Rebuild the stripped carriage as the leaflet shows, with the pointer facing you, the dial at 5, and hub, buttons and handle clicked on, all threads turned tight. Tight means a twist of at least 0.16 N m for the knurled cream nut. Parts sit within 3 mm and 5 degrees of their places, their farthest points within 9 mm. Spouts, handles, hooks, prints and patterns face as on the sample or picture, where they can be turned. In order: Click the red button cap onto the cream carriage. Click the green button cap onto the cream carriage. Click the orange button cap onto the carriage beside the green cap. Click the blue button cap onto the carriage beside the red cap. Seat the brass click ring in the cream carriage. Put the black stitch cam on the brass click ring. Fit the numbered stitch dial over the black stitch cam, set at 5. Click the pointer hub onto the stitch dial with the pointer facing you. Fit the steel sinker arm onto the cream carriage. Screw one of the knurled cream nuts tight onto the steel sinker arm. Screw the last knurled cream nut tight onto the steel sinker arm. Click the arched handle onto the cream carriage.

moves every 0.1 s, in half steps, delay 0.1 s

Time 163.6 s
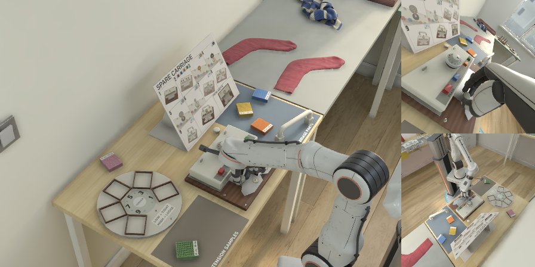C544 R537833543499600500560500580016t522550675i533587678m508587677r485561580l469559572e587721452

R498494498505536491500t500498500i500501500
R499490496512512484500t500498500i500502500m500501500
R499488494517502479500t500497500i500502500m500502500
R497492496521500475500t500496500i500504500m500504500
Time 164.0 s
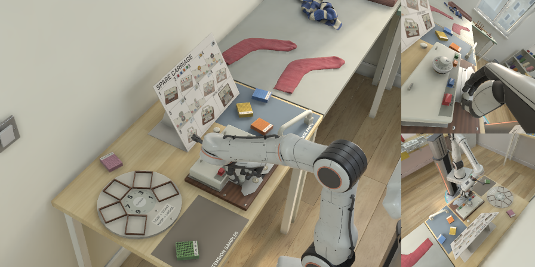C544 R537832543507599507576490564021t522547675i534589678m508589677r485561580l469559572e580722456

R498496498520500473500
R498496498521500475500t500497501i500503500r500497504l501498503
R500498498514500484500t500498501m500501500r500498506l501498505
Rr501498505l500498505
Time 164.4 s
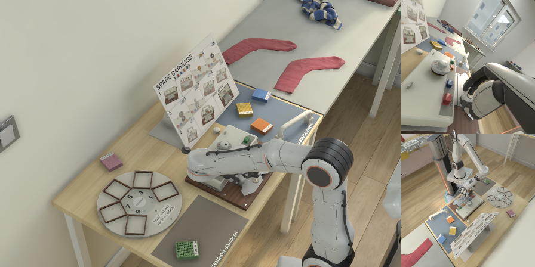C544 R537830543525594522572467561029t522542676i534593678m509592677r485559582l469558574e573723459

hold
Rr500500501l501500501
R500498502l501500500
R501498506t500500499
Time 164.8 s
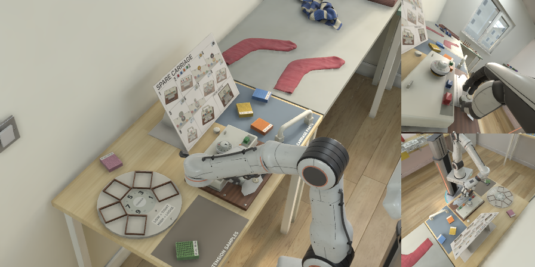C544 R538830543526594522571466561031t522541676i534593678m509593677r486559586l469557578e573724459

R503500510
R504500512
R502500512
R502500512t502504499
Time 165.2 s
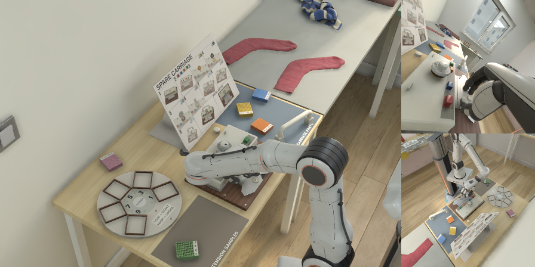C544 R538830545526594522571466561035t520537676i534593678m509593677r486559586l469557578e572724460

R504502512t502506499
R506502513t502507499
R506502513t501509499
R508504513t500510499
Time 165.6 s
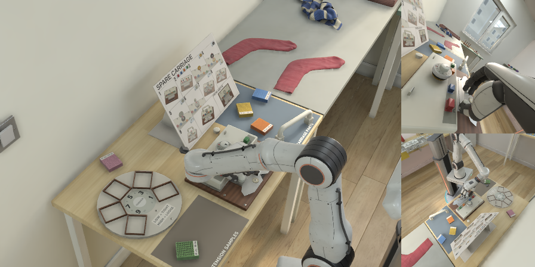C544 R537830547526594522572466561036t523536676i534593678m509593677r486559586l469557578e572724461

R510504511t499510499
R511502508t497508499
R513500506t495507499
R513500506
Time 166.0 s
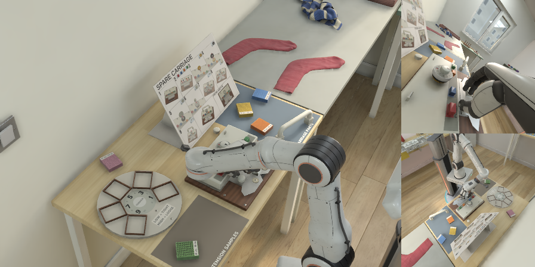C544 R539831550526594522572466561027t526544676i534593678m509593677r486559586l469557578e572724462

R513500506t493503499
R513500504t493500499
R512502502t494498499
R512502502t494496500
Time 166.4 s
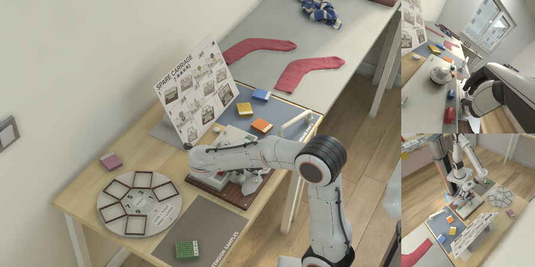C544 R541831552526594522572466561024t523548675i534593678m509593677r486559586l469557578e572724462

R514502500t495494501
R514502500t496494501
R514502496t496493501
R513502494t497493501
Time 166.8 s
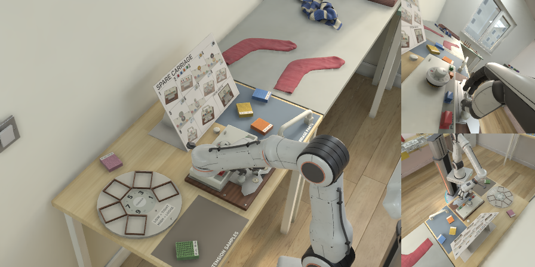C544 R543831553526594522572466561026t521546675i534593678m509593677r486559586l469557578e574724461

R513502492t497492502
R513502492t497492502
R513502492t497491502
R511504490
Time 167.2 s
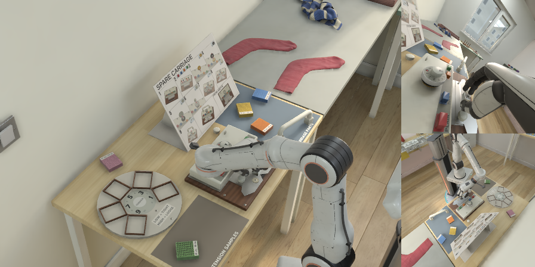C544 R546831552526594522572466561028t521544676i534593678m509593677r486559586l469557578e575723461

R506504487t498492501
R504504485t498491501
R504502483
R504502483
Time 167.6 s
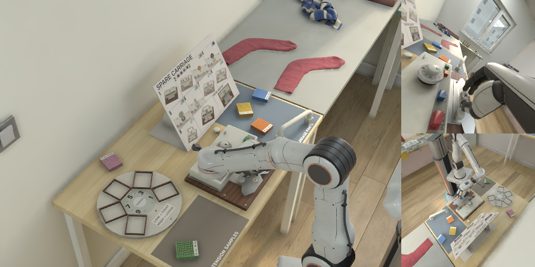C544 R547831550526594522572466561028t520544675i534593678m509593677r486559586l469557578e577723459

R502504486t499489502
R498504486
R496502486t501490502
R492502487t502490502
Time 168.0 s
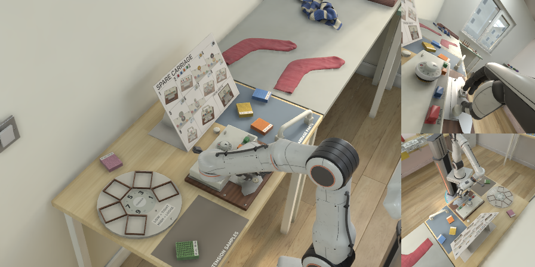C544 R548831547526594522572466561030t518542676i534593678m509593677r486559586l469557578e578722458

R492502487t504490502
R492504489t505491502
R490502489t505493501
R489500492t505495501
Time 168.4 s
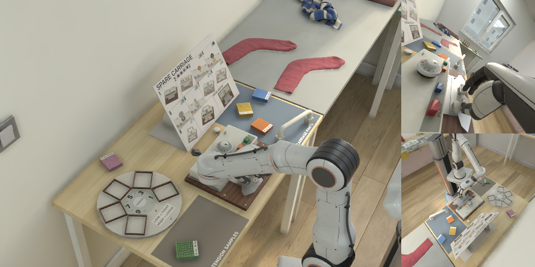C544 R546831545526594522571466561035t519537677i534593678m509593677r486559586l469557578e578722457

R487500494t506497500
R487500494t506499500
R487500496t506501500
R488498498t507502500
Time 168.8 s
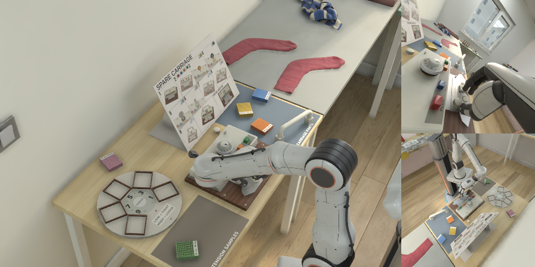C544 R544831543526594522571466561036t520535677i534593678m509593677r486559586l469557578e577723458

R488498498t507503500
R486498500t507504500
R486498502t507506499
R486498504t506507499
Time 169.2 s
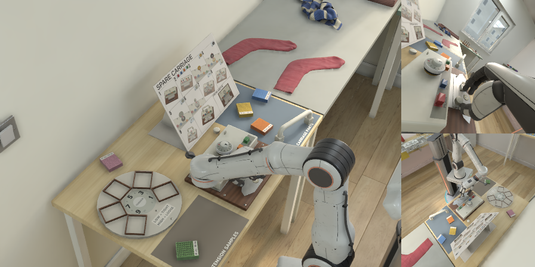C544 R542831543526594522571466561037t522535677i534593678m509593677r486559586l469557578e575723458

R489498506t506508499
R489496508t505509499
R491496509t505510498
R494498511t504511498
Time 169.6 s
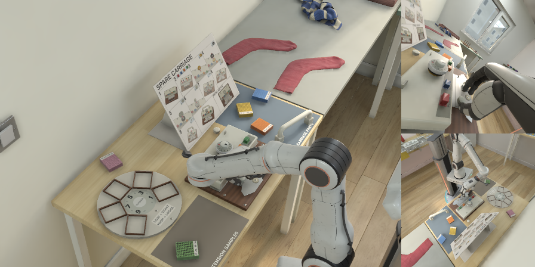C544 R539831544526594522571466561036t524536677i534593678m509593677r486559586l469557578e574723459

R496500513t503512498
R496500513t501513497
R498498512t500513497
R502500512t499513497
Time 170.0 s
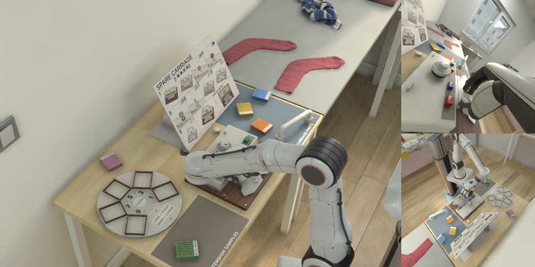C544 R538831546526594522571466561033t526538677i534593678m509593677r486559586l469557578e572724461

R506500513t498513497
R508500513t497513497
R508500511t495511497
R509498509t494509497
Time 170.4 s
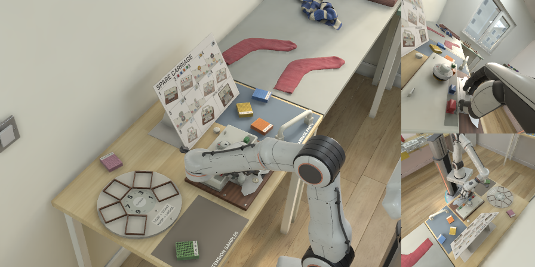C544 R538831549526594522572466561027t527544676i534593678m509593677r486559586l469557578e571724462

R511498506t493507498
R511500505t493503499
R513502504t492499500
R513500504t493496501
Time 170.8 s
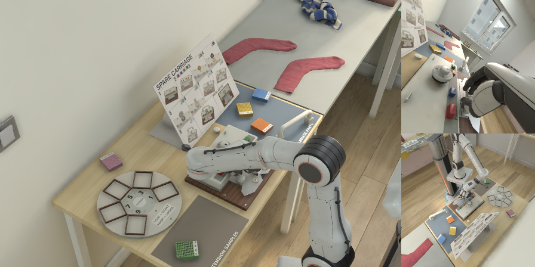C544 R539831551526594522572466561021t525551674i534593678m509593677r486559586l469557578e571724462

R513500504t493494501
R512500502t494492502
R512502502t495492502
R512502500t496491502
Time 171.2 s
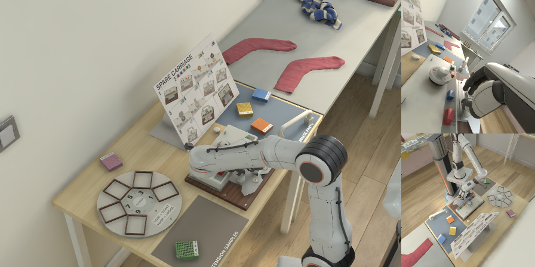C544 R541831552526594522572466561024t521548675i534593678m509593677r486559586l469557578e572724462

R514502496t497491501
R515502494t497491501
R515504494t497491501
R513504494t497491502
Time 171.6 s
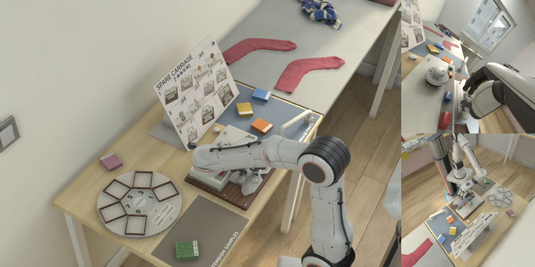C544 R544831552526594522572466561028t521544675i534593678m509593677r486559586l469557578e574723461

R513504492t497491502
R511504490t497491502
R508504487
R506504485
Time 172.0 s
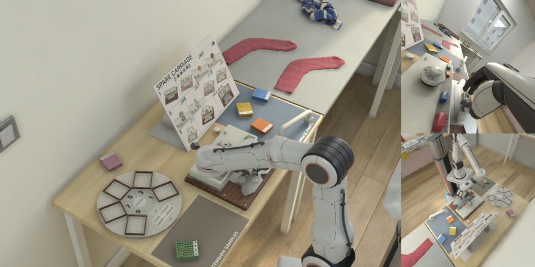C544 R546831552525594522572466561029t521543676i534593678m509593677r486559586l469557578e576723460

R506504485t497491501
R506504485t499490501
R504504485
R500504486t500490501
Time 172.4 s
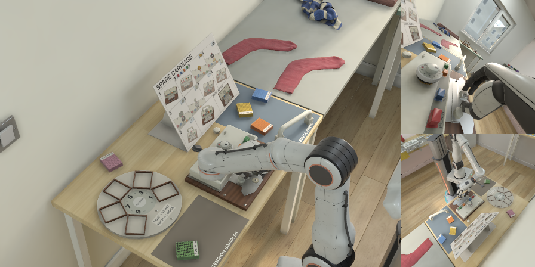C544 R548831549526594522572466561030t519542676i534593678m509593677r486559586l469557578e578723458

R496504486t501491502
R494504487t502491502
R494502487t503491502
R492502487t504490502
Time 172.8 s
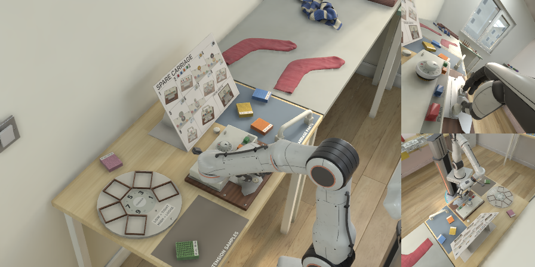C544 R547831546526594522572466561031t518541676i534593678m509593677r486559586l469557578e578722458

R490504489t505491502
R489502492t505494501
R489500492t506495501
R489500494t506496501
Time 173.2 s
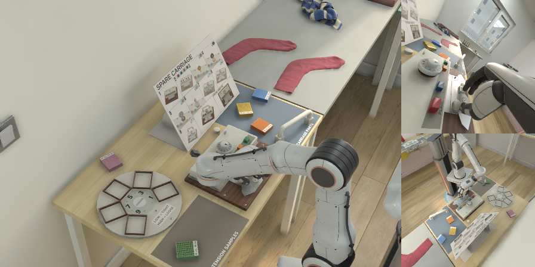C544 R546831544526594522571466561035t519536677i534593678m509593677r486559586l469557578e578723457

R487500494t507498501
R485500496t506500500
R486498498t507502500
R488498500t507503500
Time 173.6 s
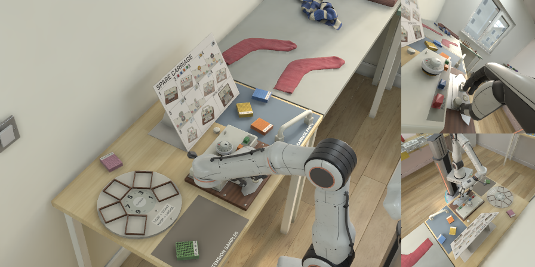C544 R544831543526594522571466561036t520535677i534593678m509593677r486559586l469557578e577723458

R488498500t507504500
R486498504t507506499
R487498506t506507499
R489498506t505508498
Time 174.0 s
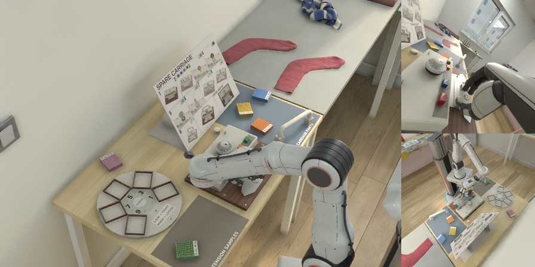C544 R541831543526594522571466561037t523535677i534593678m509593677r486559586l469557578e575723459

R491498507t505509498
R491498509t504510498
R494498513t504511498
R496500513t503512498
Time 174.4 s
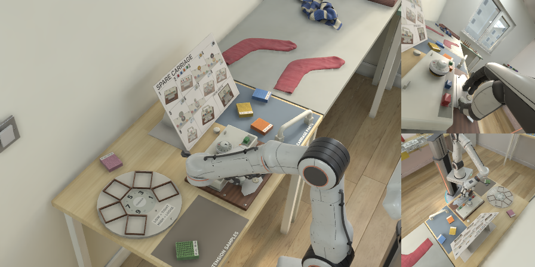C544 R539831544526594522571466561036t524536677i534593678m509593677r486559586l469557578e573723459

R498500512t502513497
R500500512t500514497
R502500514t500514497
R504500516t499514497
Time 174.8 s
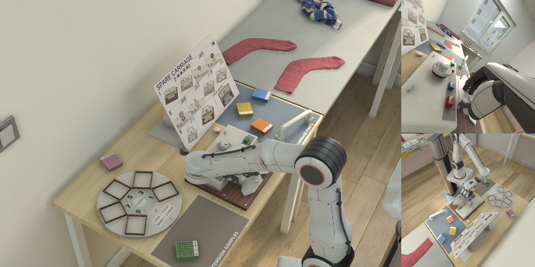C544 R538831546526594522571466561034t525538677i534593678m509593677r486559586l469557578e572724461

R506500515t499515497
R510500513
R512500510t499515496
R514502510t496512496
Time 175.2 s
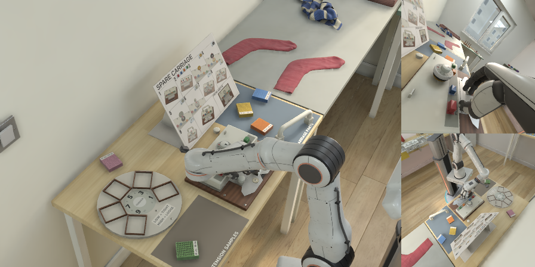C544 R538831549526594522572466561028t527544676i534593678m509593677r486559586l469557578e571724462

R513502508t495510497
R513500506t494503499
R513500504t495498501
R511500505t497494502
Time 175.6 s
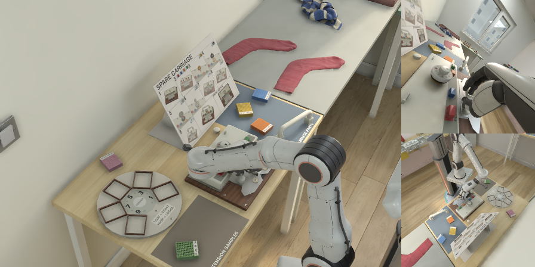C544 R540831551526594522572466561018t522553673i534593678m509593677r486559586l469557578e572724462

R511500505t499492502
R510500503t499491502
R512500500t499491502
R512500498t499491502
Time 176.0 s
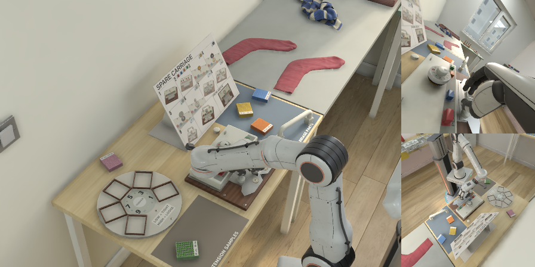C544 R543831552526594522572466561025t522547675i534593678m509593677r486559586l469557578e573724462

R514502498t498491502
R514504498t497492502
R514504496t496492501
R513504490t495493501
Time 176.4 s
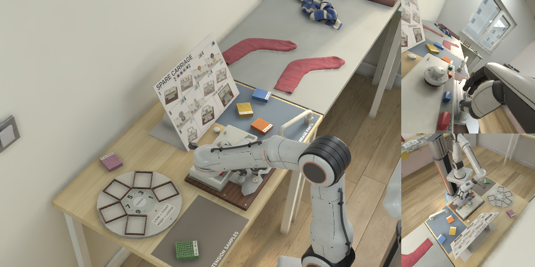C544 R545831552525594522572466561029t525543676i534593678m509593677r486559586l469557578e575723461

R510504486t494493501
R508502487t494492501
R508502487t493491501
R508504485
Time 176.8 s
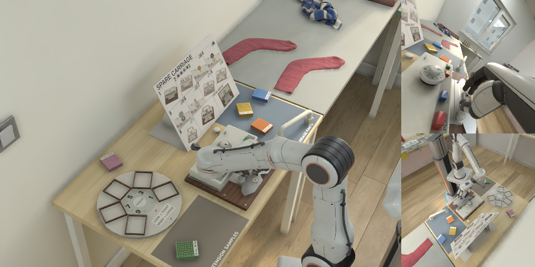C544 R547831551526594522572466561028t523544676i534593678m509593677r486559586l469557578e576723460

R506504485t494490501
R502502486
R498502484t498490502
R496502486
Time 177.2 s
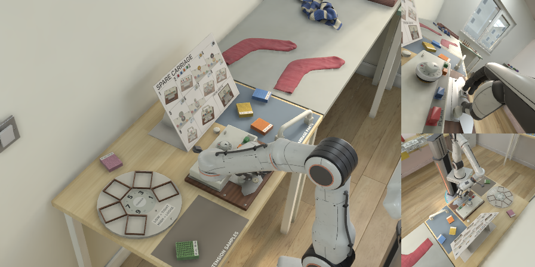C544 R548831548526594522572466561030t517541675i534593678m509593677r486559586l469557578e578723458

R494502487t502492502
R494502487t503492501
R492500489t504495501
R491500491t505496501
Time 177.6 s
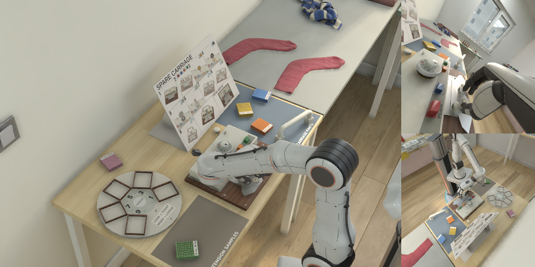C544 R547832546526594522571466561034t518538676i534593678m509593677r486559586l469557578e578723458

R489500492
R487500492t505497501
R489498494t505496501
Rt506496501
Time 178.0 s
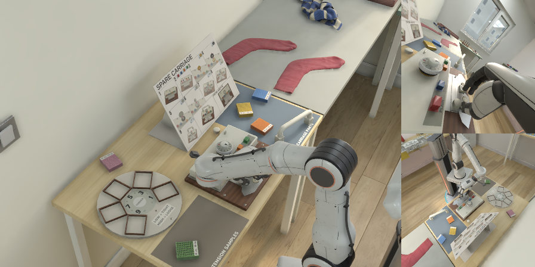C544 R546832544526594522571466561031t519540676i534593678m509593677r486559586l469557578e577723458

R494498501
Rt506496500
hold
R498496500t507496500
R504496499t507496501
R506490499499494504500t502497501i500499500m500501501r500498508l501499507
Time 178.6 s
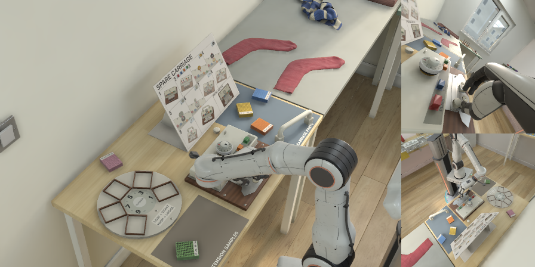C544 R546832543526594522571466561032t522540676i534593678m509593677r486559586l469557578e578723457

R504484499495480507500t500503500i500497499m500499500r500499507l501499506
R502480500491470509500t499510498i499494499m500496499r500500502l501500501
R498480500490470512500t500517496i499492498m500493497r500500496l501501496
R494484501489470510500t500515496i499493498m500493497r500500496
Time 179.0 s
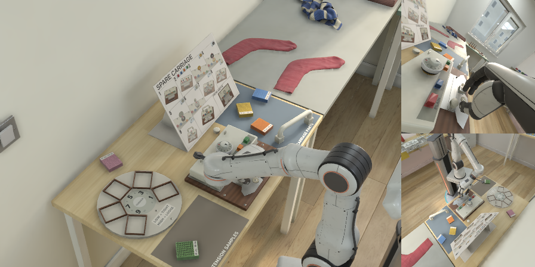C544 R546829543518596521562473573023t522545675i533589677m509590677r486558591l470556582e589721449

R490492499489468508500t499494502i501503501m500502502r500500504l500499504
R490496499489468508500t499492503i501504501m500503502r500500504l500499504
R488498500489470508500t499489503i501506501m500504502
R486500500489470508500i500502501r500500501l500500501
